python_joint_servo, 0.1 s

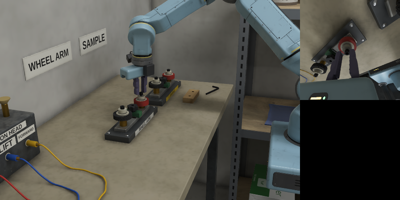R joints 19 40 43 92 -53 69 -135, 603 78 946, 4 -2 -100, -49 -87 0, 20. Torso joints 468. Camera 191 1119 1337, 33 -87 -36, -94 -34 -3
arm.servo_j([0.326, 0.705, 0.756, 1.606, -0.917, 1.213, -2.356])
arm.gripper.move(0.020)
torso.move(0.468)

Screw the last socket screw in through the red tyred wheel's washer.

arm.servo_j([0.333, 0.707, 0.762, 1.603, -0.909, 1.220, -2.368])
